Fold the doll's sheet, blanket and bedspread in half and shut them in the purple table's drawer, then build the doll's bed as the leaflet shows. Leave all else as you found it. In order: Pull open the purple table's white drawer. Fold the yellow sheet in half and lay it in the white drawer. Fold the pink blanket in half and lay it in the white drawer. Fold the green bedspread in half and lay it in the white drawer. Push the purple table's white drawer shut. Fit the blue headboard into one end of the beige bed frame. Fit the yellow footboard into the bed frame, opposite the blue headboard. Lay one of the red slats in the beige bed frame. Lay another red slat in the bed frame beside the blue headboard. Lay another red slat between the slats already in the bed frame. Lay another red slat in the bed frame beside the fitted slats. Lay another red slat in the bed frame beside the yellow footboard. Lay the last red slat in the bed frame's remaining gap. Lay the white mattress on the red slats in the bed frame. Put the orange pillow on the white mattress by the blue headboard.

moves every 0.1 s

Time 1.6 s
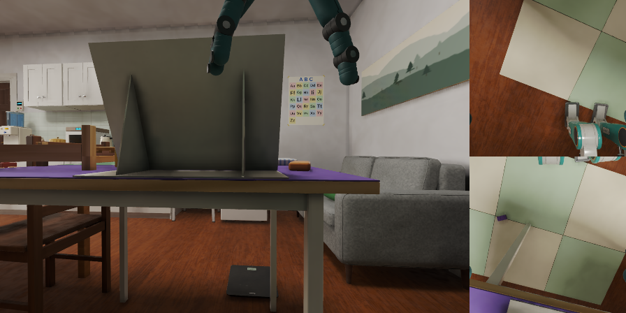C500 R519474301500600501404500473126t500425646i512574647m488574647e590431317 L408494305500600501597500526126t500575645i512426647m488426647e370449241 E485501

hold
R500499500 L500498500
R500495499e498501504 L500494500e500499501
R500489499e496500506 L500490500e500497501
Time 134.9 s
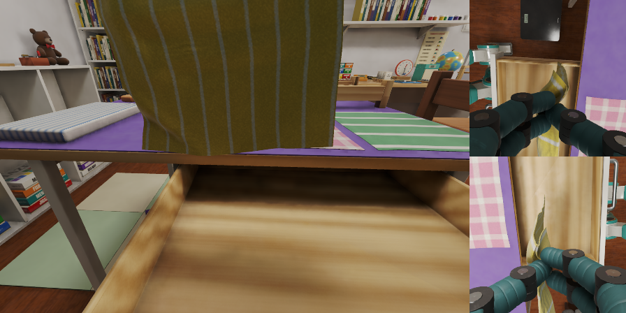C526 R519460306500600500496500400000t500494645i512502646m488506647e587422294 L474462308500600499504501600000t500507645i512498646m488496647e402425292 E503526

B495461499
B495462499
B495464499
B495466500
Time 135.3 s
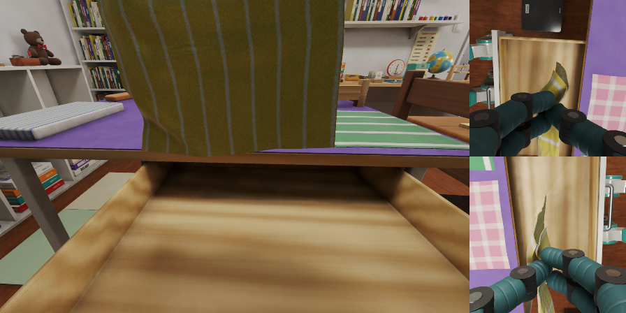C526 R519460306500600500496500400000t500494645i512502646m488506647e587422294 L474462308500600499504501600000t500507645i512498646m488496647e402425292 E503526

B495467500
B496469500
B496472499
B497476499
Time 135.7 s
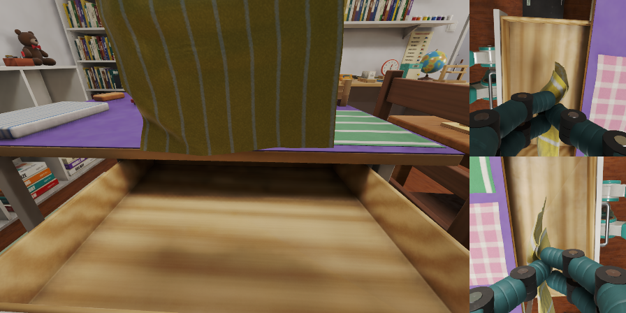C526 R519460306500600500496500400000t500494645i512502646m488506647e587422294 L474462308500600499504501600000t500507645i512498646m488496647e403425292 E503526

B497479500
B498483500
B498486500
L499500500 B499490500
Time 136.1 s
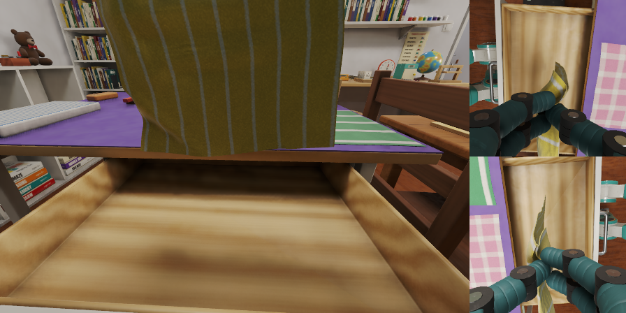C526 R519460306500600500496500400000t500494645i512502646m488506647e588422294 L474462308500600499504501600000t500507645i512498646m488496647e404425292 E503526

B499495500
hold
hold
hold
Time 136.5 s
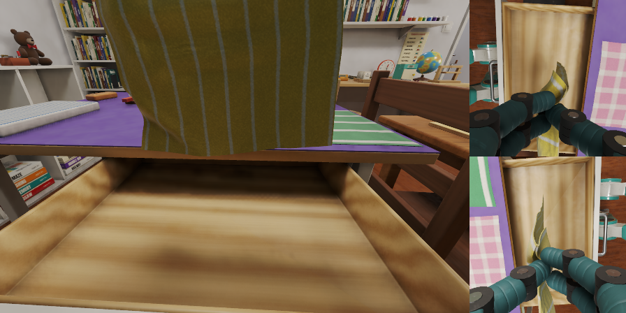C526 R519460306500600500496500400000t500494645i512502646m488506647e589422294 L474462308500600499504501600000t500507645i512498646m488496647e404425291 E503526

hold
hold
hold
hold
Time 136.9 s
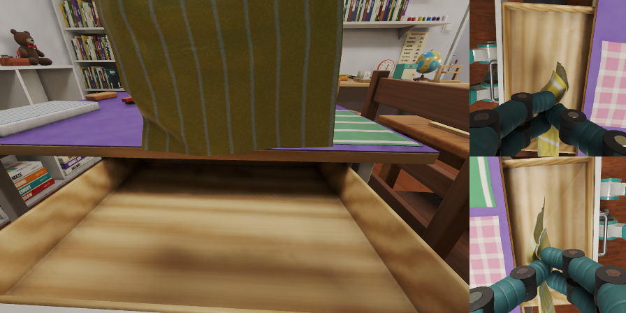C526 R519460306500600500496500400000t500494645i512502646m488506647e589422294 L474462308500600499504501600000t500507645i512498646m488496647e404425291 E503526

hold
E500509
E500531
E500559
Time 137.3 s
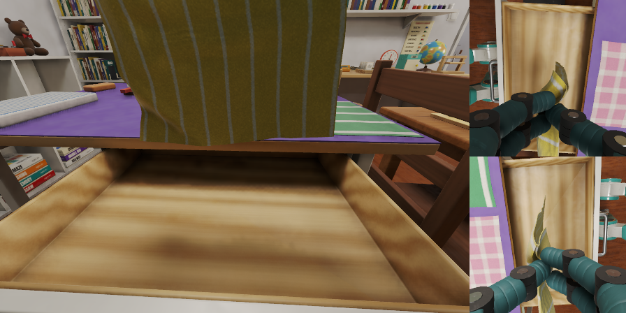C529 R519459306500600500496500400000t500494645i512502646m488506647e589421294 L474460309500600499504501600000t500507645i512498646m488496647e404424292 E503530

E500575
E500570
hold
hold
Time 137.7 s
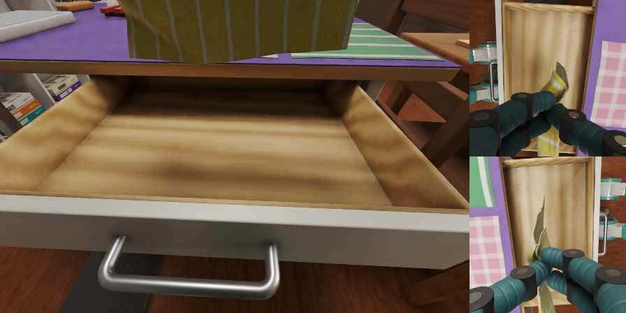C545 R519454309500600500496500400000t500494645i512502646m488506647e589416297 L474455311500600499504501600000t500507645i512498646m488496647e404419294 E503545

hold
hold
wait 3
R500501499 L500500499
R500501498 L500501498
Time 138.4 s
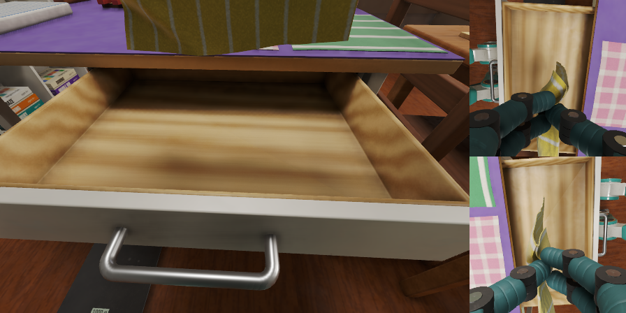C546 R519454309500600500496500400000t500494645i512502646m488506647e589415297 L474455311500600499504501600000t500507645i512498646m488496647e404419294 E503546

R500503496 L500502496
R500504494 L500502494
R501506492 L501503492
R501507491 L501504490
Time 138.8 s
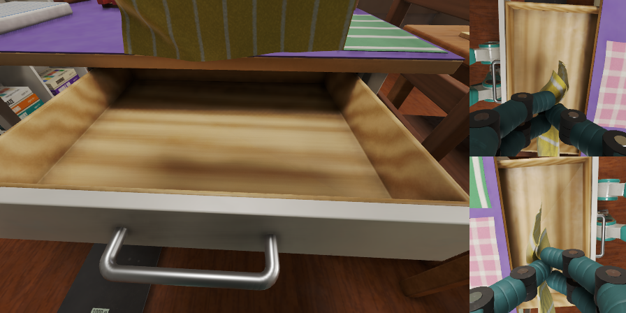C546 R519456306500600500496500400000t500494645i512502646m488506647e590416297 L474456308500600499504501600000t500507645i512498646m488496647e404419294 E503546

R500509489 L501506488
R500510487 L501508487
R500512487500499500500 L501509486501499500500
R500513487 L500509486
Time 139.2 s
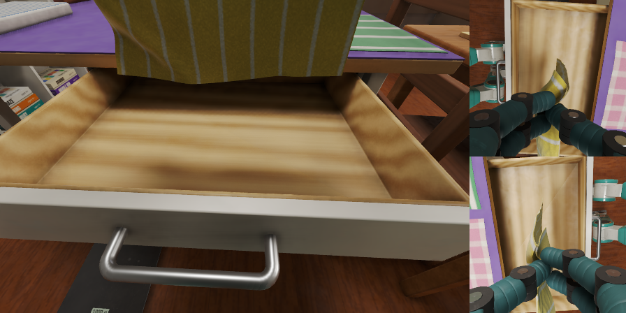C546 R519461301500600500497500400000t500494645i512502646m488506647e591417297 L474460303500600500503500600000t500507645i512498646m488496647e402419293 E503546

R500514487 L500510486
R501514487 L500511487
R500514488e504501499 L501512488
R500514489 L501512488
